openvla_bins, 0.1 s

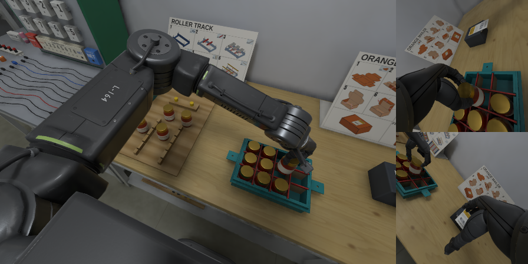R 506 177 295, 0 61 79, 14 -78 61, 81, tips 13 -10 103, 18 89 104, 3 90 105, -11 90 102, -24 88 86. L 274 78 506, 0 62 79, -93 30 -23, 33, tips 14 -15 104, 20 -61 105, 6 -62 105, -9 -36 47, -18 -35 43. Base. Head 23 52. Camera 585, 0 -61 -79

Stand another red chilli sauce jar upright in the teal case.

128 128 128 128 128 128 255 128 128 128 128 128 128 128 128 128 128 128 128 128 128 128 129 131 131 128 128 128 59 127 128 128 128 128 128 128 128 128 128 128 128 128 128 128 128 128 128 128 128
